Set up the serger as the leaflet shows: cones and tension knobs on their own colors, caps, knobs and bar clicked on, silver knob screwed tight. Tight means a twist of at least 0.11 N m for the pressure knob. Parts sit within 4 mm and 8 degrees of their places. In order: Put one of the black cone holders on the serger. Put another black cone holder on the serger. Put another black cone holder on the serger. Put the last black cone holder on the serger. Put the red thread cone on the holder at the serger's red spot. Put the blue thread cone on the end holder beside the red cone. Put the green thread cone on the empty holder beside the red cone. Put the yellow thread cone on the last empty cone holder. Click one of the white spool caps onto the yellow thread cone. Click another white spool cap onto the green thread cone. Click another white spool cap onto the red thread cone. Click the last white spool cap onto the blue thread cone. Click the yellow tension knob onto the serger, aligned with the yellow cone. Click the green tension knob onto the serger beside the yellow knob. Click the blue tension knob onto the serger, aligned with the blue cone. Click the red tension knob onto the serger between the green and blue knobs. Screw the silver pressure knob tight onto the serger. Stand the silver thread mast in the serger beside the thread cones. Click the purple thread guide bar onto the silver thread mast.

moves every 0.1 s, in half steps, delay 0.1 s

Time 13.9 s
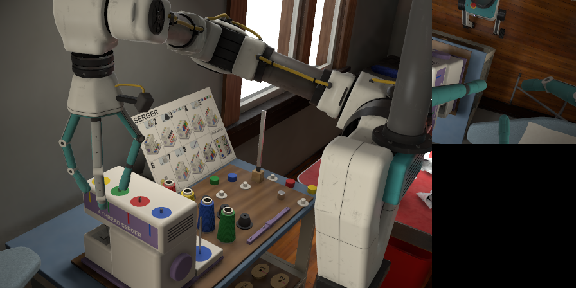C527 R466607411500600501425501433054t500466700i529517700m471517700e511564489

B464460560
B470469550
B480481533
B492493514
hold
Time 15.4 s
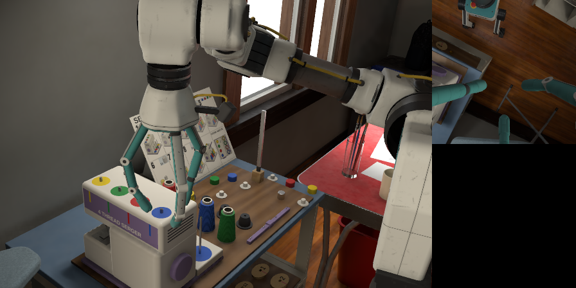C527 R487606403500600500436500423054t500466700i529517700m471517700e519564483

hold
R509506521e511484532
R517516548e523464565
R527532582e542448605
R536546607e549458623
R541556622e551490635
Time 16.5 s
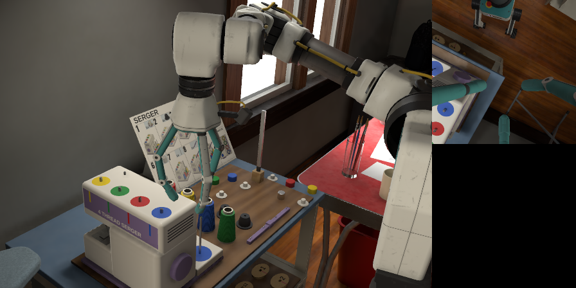C527 R497622436499600500437500423054t500466700i529517700m471517700e534563522

R540568620
R540568620
R542568620
R540570620500498500500e599554596
R540570620e605550588
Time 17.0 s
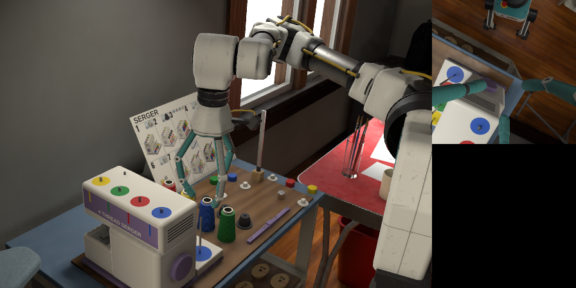C527 R504636462500600500437500423054t500466700i529517700m471517700e550575543

R541572618
R541570618
R539572617
R538572619
R539574617503498499500
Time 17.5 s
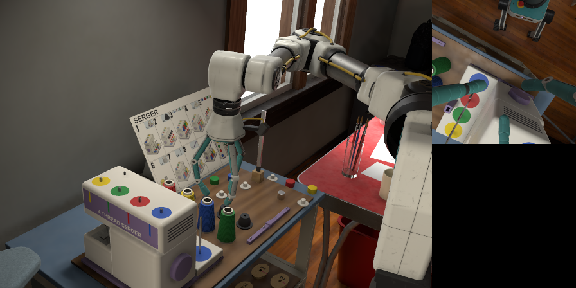C527 R512651486500600499437499422054t500466700i529517700m471517700e572585558

R539576617
R539576617
R537578616
R537578616
R538580615
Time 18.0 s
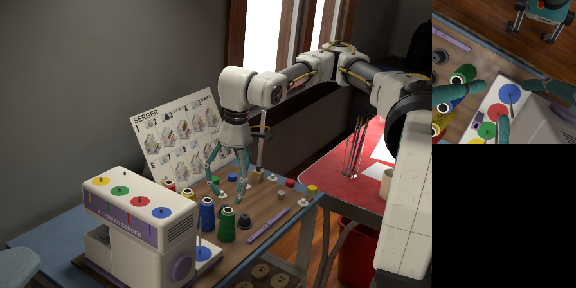C527 R519667511500600499438500421054t500466700i529517700m471517700e595593565

R539580613
R537582610502498501500
R537586610
R536590607
R535594605
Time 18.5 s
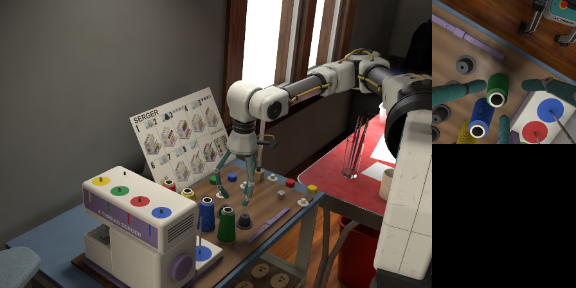C527 R526684534500600499439500421054t500466700i529517700m471517700e612598566

R532602597
R528606585
R519596559e514516497
R513576533e501512498
R506546513
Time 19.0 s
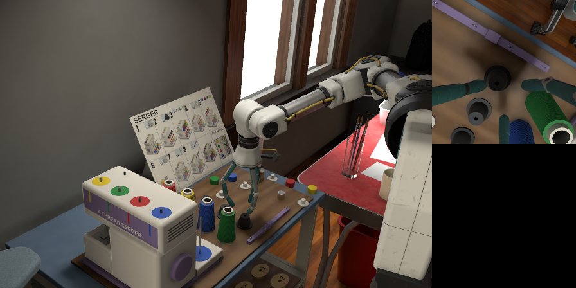C527 R531704551501600499439500421054t500466700i529517700m471517700e617602566

hold
hold
hold
hold
hold
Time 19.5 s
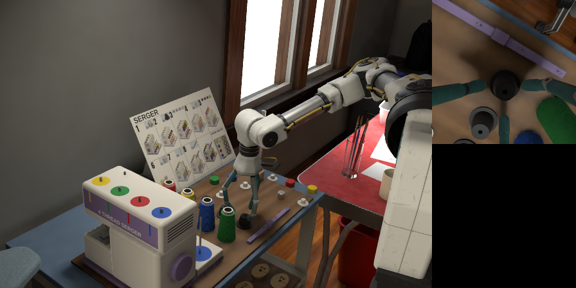C527 R532709553500600500439500421054t500466700i529517700m471517700e616602566

hold
R499496497
hold
R499494497
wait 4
R504532495t500506500i495497500m505497500
R509562495t500512500i490494500m510494500
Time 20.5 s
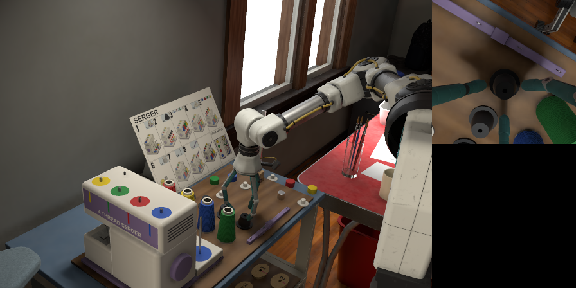C527 R532709553500600500439500421054t500466700i529517700m471517700e616602566

R509564495t500512500i490494500m510494500
Rt500502499i498499499m502499499
R503512497t500506498i493496498m507496498
Rt500510497i486492496m513492496
Rt500515496i482489494m518489494
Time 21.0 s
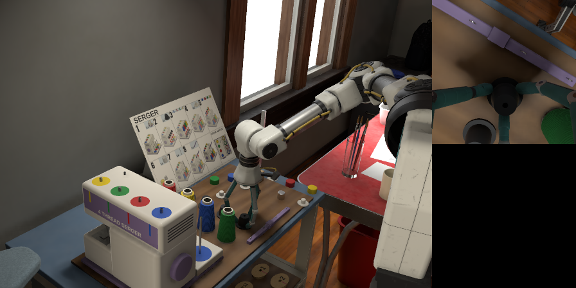C527 R532717552500600500439500421033t500478699i520512699m480512699e614605565

Rt500509498i488493497m512493497
R501494498i488493496
R501486498m512495496
R500468496m512495496
R498442495
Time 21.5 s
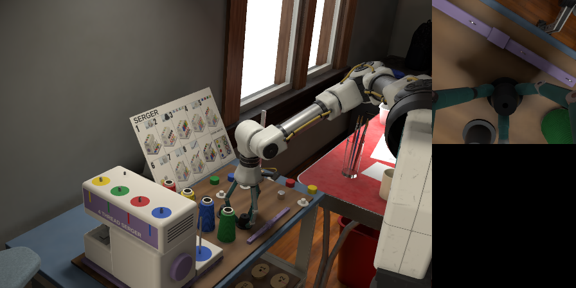C527 R533717552500600500439500421031t500479699i519512699m481511699e615605565

R493414486
R486388475
R475374460
R464370445
R453378429e459472505
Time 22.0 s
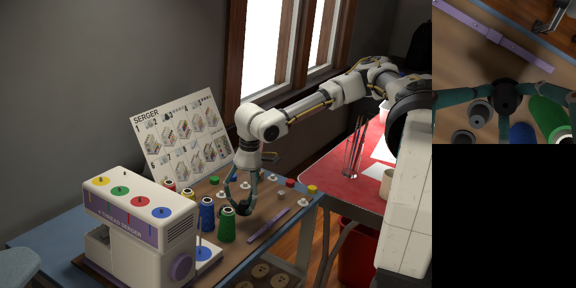C527 R530698548500600500439500421031t500479699i520512699m481511699e616600566

R443388417
R437402405
R432414397
R428430391
R421444386
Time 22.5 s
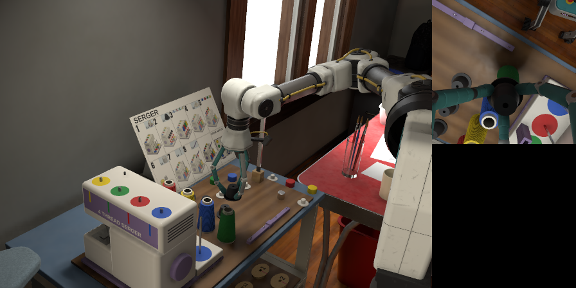C527 R518678531500600500439500421031t500479699i520512699m481511699e600596566

R419464381e380496477
R418482378e376500469
R428500391
R445510417497498501500
R467512448
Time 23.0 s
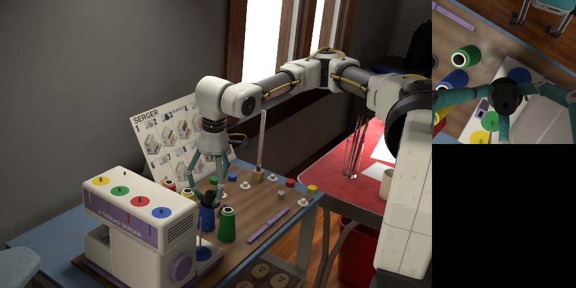C527 R502673509501600500439501421031t500479699i520512699m481511699e576597559

hold
R496502490t500508498m513496496
hold
hold
R501506498
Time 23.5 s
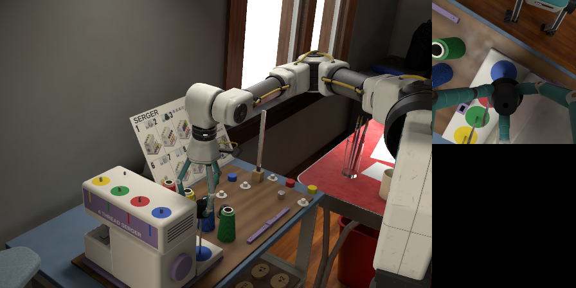C527 R499674504500600499439499420031t500479699i520511699m481512699e573598558

R500516500i487493496m511494497
R500528500
R501542498
R501570496
R501596496
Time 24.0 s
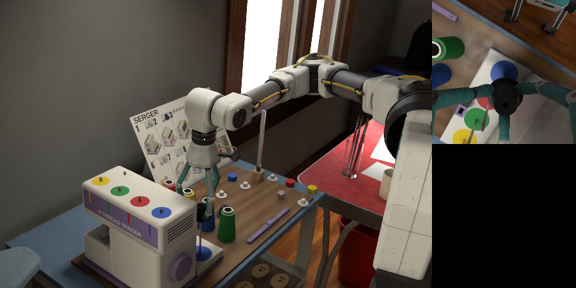C527 R499679504500600499439499420031t500479699i520512699m481511699e573601558

R501616496e500554489
R501622498e498552488
R501606498
R501584498
R501554498
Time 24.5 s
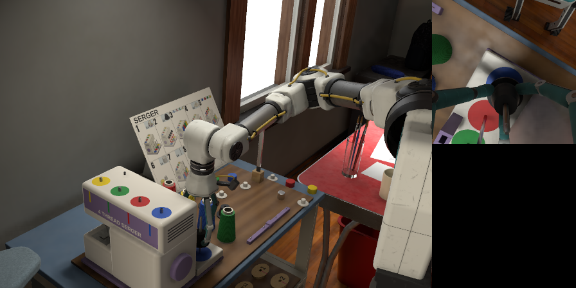C527 R499702504501600499439500420031t500479699i520512699m481511699e572611556

R501532496
hold
R501504498502502501500
hold
hold
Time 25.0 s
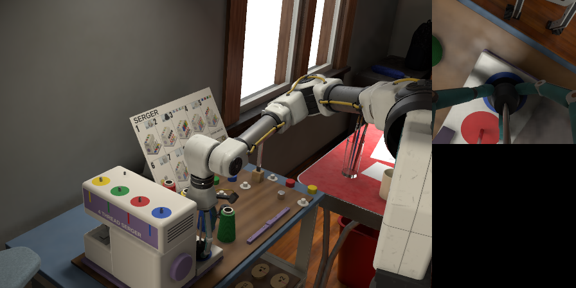C527 R499707504500600499439499421031t500479699i520512699m481511699e572613555

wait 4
R503500499i486494496m512495496
hold
hold
R501498498t500504499i493496498m506497498
R501494498t500499500i500499500m500499500
R501490498i501500500m499500500
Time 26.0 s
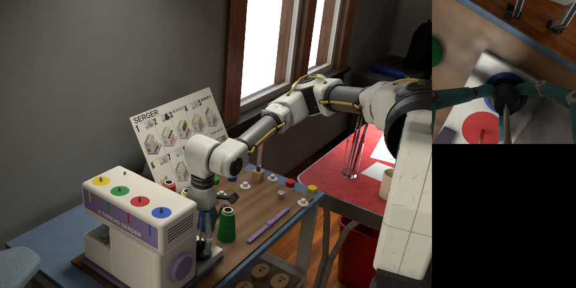C527 R499707505500600500439500421032t500479699i520512699m480512699e572613555

R501484498t500498500i502500500m499501500
R501468498t500498500i502501500m499501500
R503448499t500497500i502501500m498501500
R517420507t500491500i507504500m493504500
R532400517t500491500m492504500
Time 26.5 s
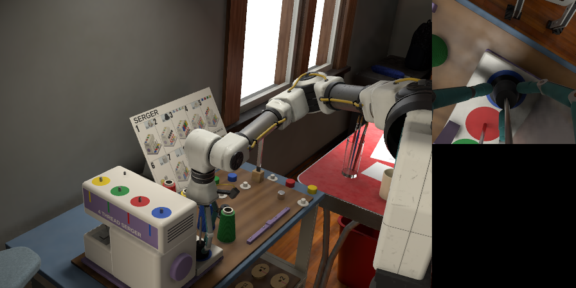C527 R499700505500600500439500421041t500473699i524514699m477514699e574610556

R549390533
R559392546t500497501e575440534
R568406562e590442534
R568426577
R568456594
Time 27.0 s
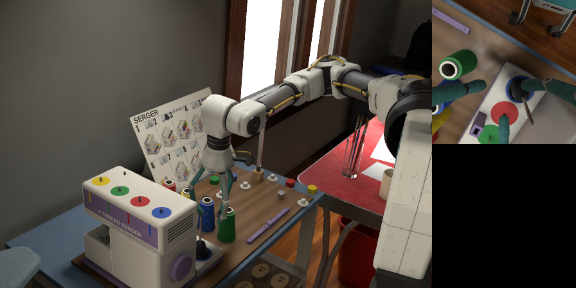C527 R511681515499600500439499421054t500466700i529517699m471517699e589599563

R561486605
R550518611
R539542611
R527560610
R517572606
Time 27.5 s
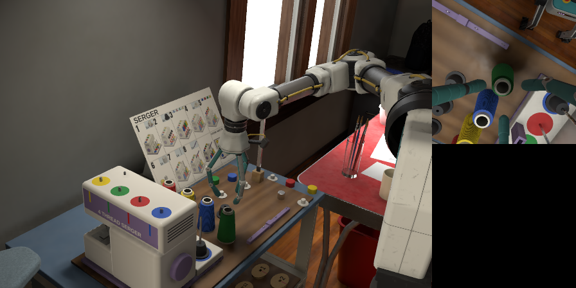C527 R520684537500600499439499421054t500466700i529517699m471517699e606598566

R508580603
R499584599e507516499
R489586597e488518497
R481586589
R480574570
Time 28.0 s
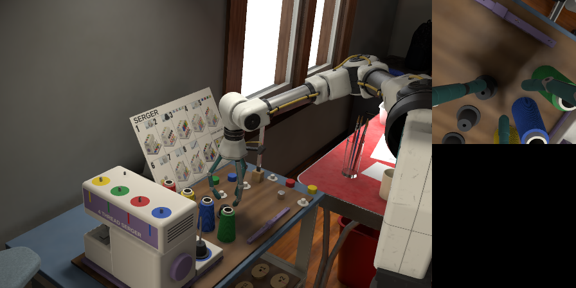C527 R519701558500600499439499421054t500466700i529517699m471517699e607601566

R486556546504500501500
R493534523
hold
hold
hold
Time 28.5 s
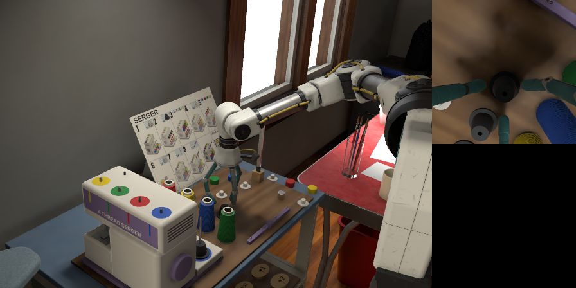C527 R517709564500600500439500421054t500466700i529517699m471517699e604604565

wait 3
R501496496
hold
hold
R501528496t500506500i495497500m504498500
R502556494t500512500i490494500m509495500
R502558494t500513500i490494500m510494500
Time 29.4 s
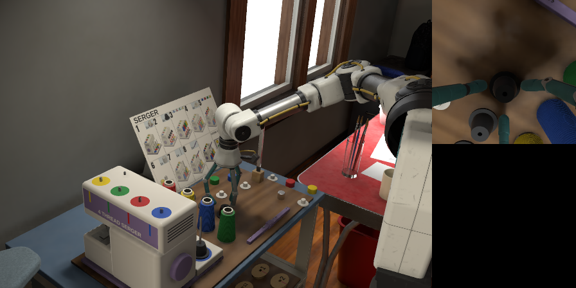C527 R517713564500600500439500421044t500472700i525514699m474515699e603606565

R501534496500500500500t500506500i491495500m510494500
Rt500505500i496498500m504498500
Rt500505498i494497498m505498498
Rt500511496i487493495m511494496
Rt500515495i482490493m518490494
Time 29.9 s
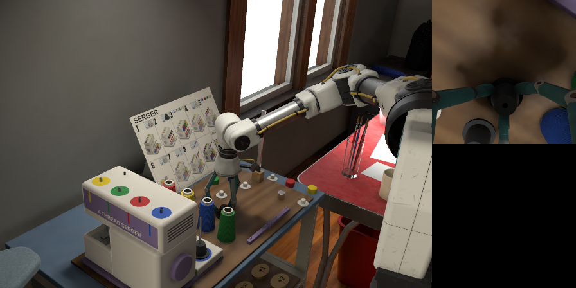C527 R517717564500600500439500421031t500479699i519511699m480512699e602608564

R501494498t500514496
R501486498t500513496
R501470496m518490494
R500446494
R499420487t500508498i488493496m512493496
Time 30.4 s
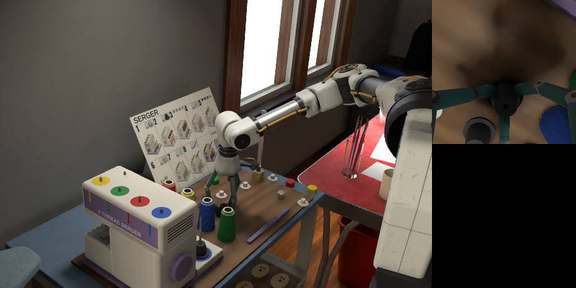C527 R517714564500600500439500421030t500481698i519510699m480512699e603606565

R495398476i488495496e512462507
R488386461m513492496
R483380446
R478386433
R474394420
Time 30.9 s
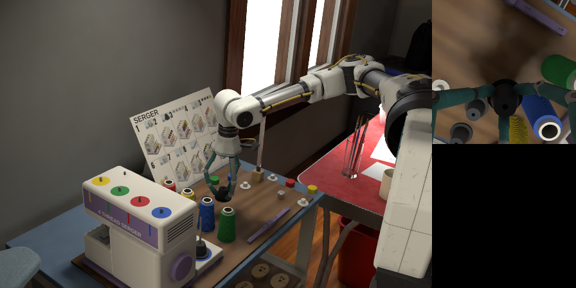C527 R515693556500600500439500421030t500480699i519510699m479512699e604599566

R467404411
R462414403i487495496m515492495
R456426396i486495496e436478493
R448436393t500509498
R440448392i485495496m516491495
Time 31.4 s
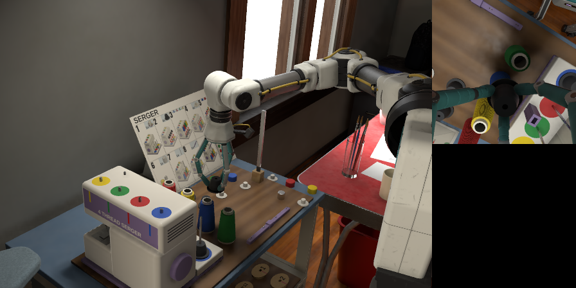C527 R507676537500600500439500421030t500480699i518511699m479512699e594595565

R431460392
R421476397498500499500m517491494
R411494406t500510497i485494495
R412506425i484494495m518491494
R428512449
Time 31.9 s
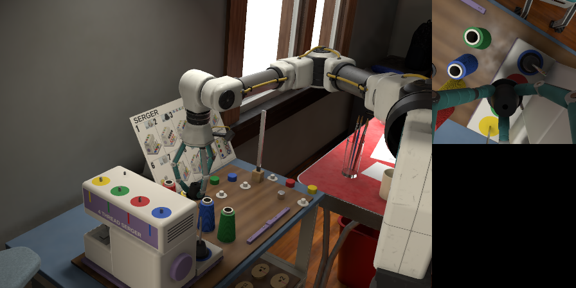C527 R491672518501600500439500421030t500481699i518511699m479512699e573596558

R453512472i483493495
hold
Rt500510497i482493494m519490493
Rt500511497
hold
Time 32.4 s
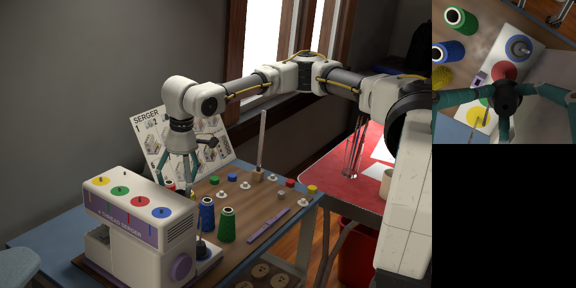C527 R485674515500600500439500421030t500481699i518511699m479512699e567597556

hold
R503506497
R505514498
R505528498e506506502
R503542499
R501570498
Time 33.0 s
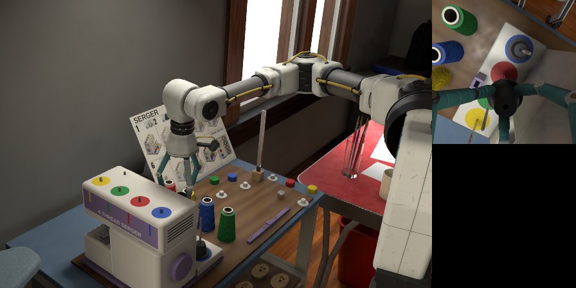C527 R486678515500600500439500421030t500481699i518511699m479512699e568598556

R501596498
R501616496
R501622498
R501606496
R501584498
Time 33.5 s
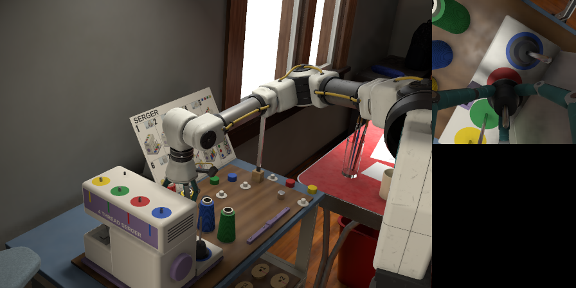C527 R486699515501600499439500421030t500481699i518511699m479512699e567608553

R501554498
R501532496t500510497i482494494m520491493
hold
hold
hold
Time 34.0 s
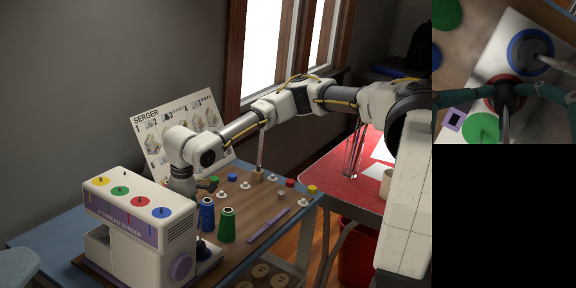C527 R486707515500600500439500421030t500481699i518511699m479512699e567612552

R501498498
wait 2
Rt499509498
Rt500507498i486495496m515493495
R501494498t500502500i495498499m505498499
R501492498t500499500i501500500m499500500
R501488498t500499500i501501500m499501500e499490502
R501484498t500498500i501501500m499501500
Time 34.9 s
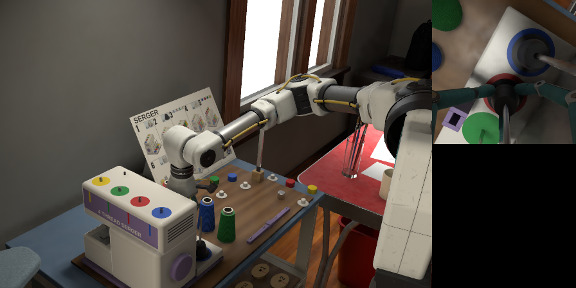C527 R486706515500600500439500421033t500479699i520512699m478513699e567612552

R501466496t500498500i502501500m499501500
R501446496t500493500i505503500m496502500
R502412501t500489500i508505500m492504500
R508386507t500490500i507504500m494503500
R517374522e529442525
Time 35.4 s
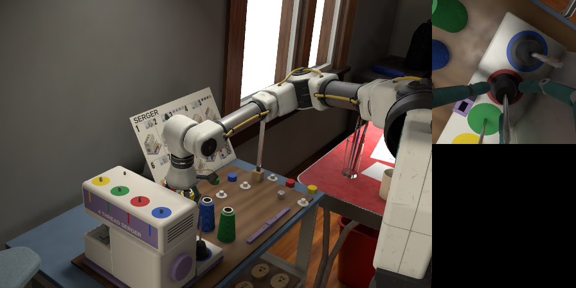C527 R486695515500600500439500421052t500468699i527517699m471517699e568606554

R528376542e542436530
R542398567i501500500
R552428590
R558466608
R557496616
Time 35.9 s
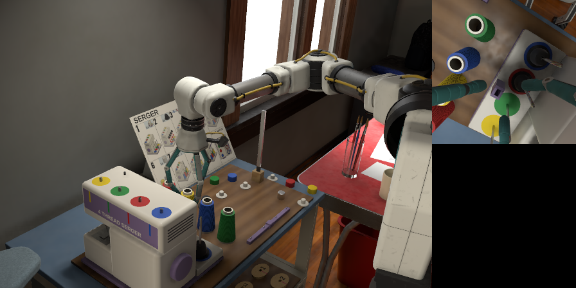C527 R494676529500600499439499421054t500467699i529517699m471517699e580596561

R553524619
R548544616
R540562613e552512510
R533572610502500501500
R524580607
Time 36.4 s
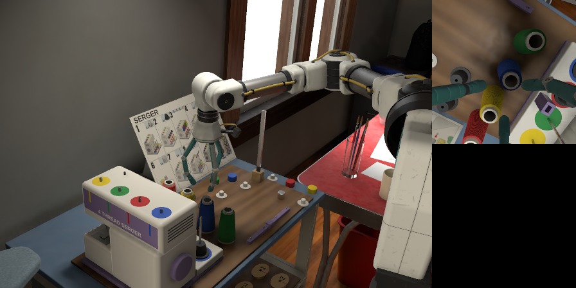C527 R502685553500600499439499421055t500467699i529517699m471517699e592598564

R514586603
R503592598
R494594590
R489582569
R488564545
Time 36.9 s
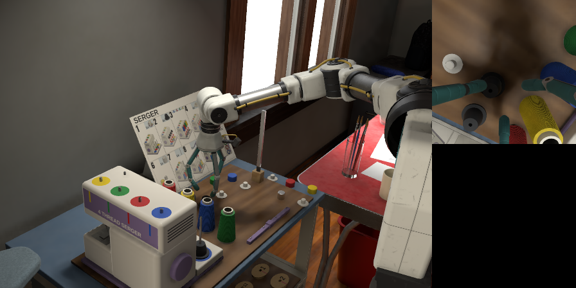C527 R503704573500600499439499421055t500467699i529517699m471517699e591605563

R494538521
hold
hold
hold
hold
R501530496502500501500t500505500i495497500m505497500
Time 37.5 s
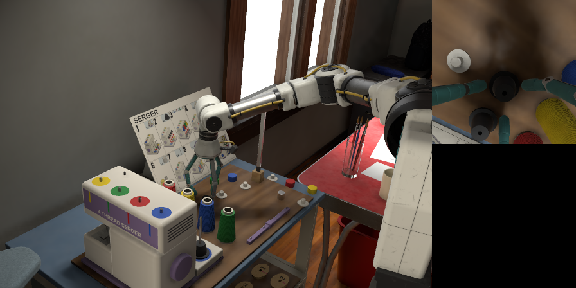C527 R502709576500600500439500421055t500467699i529517699m471517699e589607562

R501558496t500510500i490494500m509494500e484522491
R501560496t500511500i490494500m510494500
Rt500506500i495497500m505497500
Rt500504499i495497498m506497498
Rt500507498i489494496m510494497
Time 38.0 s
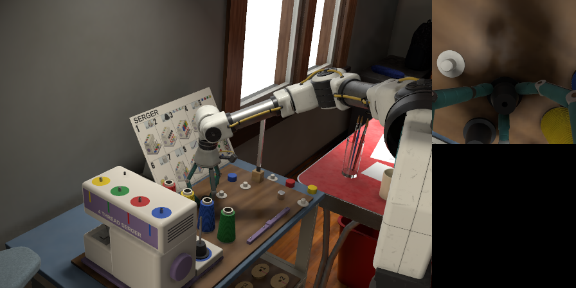C527 R502717576500600500439500421034t500477699i521512700m479512700e587610561

Rt500510497i485491495m514492495
Rt500507498i488493497m511494497
R501492496m510495497
R501486496
R500466496m510496497
